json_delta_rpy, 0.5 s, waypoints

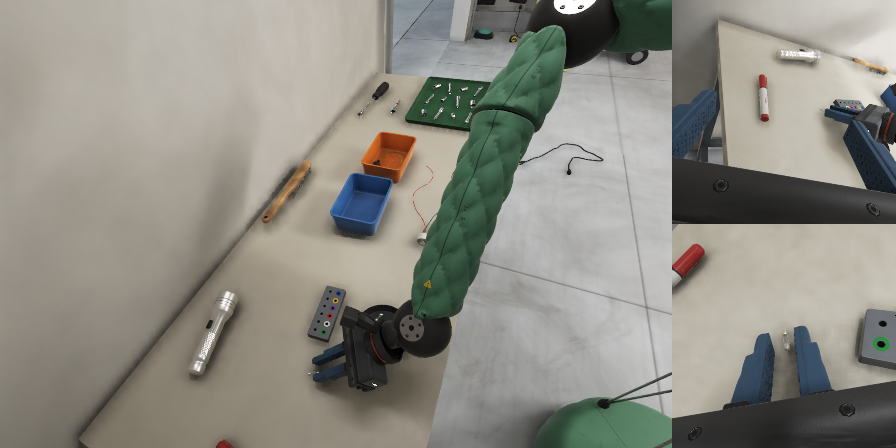R 848 240 22, 72 42 -56, 50 -86 0, 19. L 682 510 184, 87 -39 -30, -33 -92 22, 110. Camera 679 400 634, 35 -59 -73, -90 -42 -10

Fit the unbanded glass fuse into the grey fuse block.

{"right": {"position": {"x": 3.3, "y": 1.7, "z": -7.1}, "rotation": {"roll": 0.0, "pitch": -0.1, "yaw": 0.0}}, "left": {"position": {"x": -0.7, "y": -0.2, "z": 0.5}, "rotation": {"roll": 0.1, "pitch": -0.1, "yaw": 0.0}}}
